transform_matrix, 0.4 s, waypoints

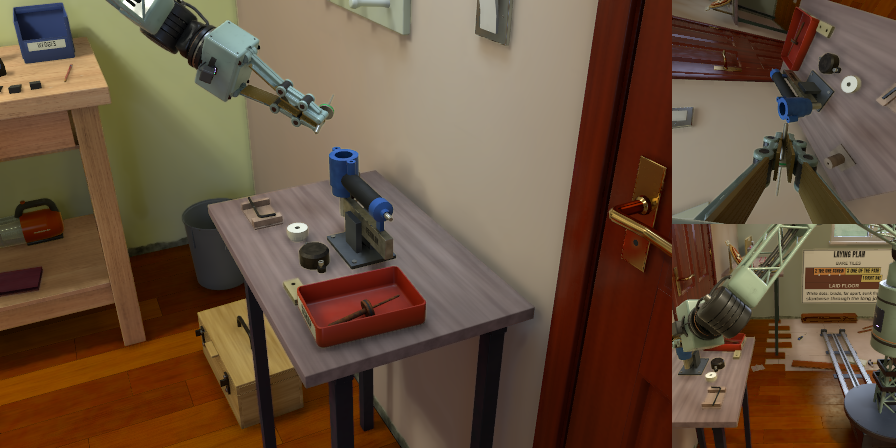R 966 511 209, 64 -61 -47, -19 47 -86, 7. Base. Camera 538 -681 672, 32 81 -48, 92 -38 -3
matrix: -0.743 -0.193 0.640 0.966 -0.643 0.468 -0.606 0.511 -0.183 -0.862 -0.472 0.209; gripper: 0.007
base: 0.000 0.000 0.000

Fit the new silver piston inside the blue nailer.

matrix: -0.599 -0.337 0.727 0.967 -0.770 -0.006 -0.637 0.494 0.220 -0.941 -0.256 0.232; gripper: 0.000
